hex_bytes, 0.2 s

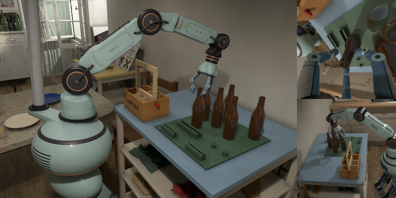R 255 398 1025, -29 94 -19, 87 18 -45, 49, tips 0 -32 147, 28 17 146, -28 16 147. Base. Camera 596, 0 39 92, 100 -1 0

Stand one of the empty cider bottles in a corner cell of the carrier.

804800805800800800C1D80087B8007A07C68018747C7801800800800
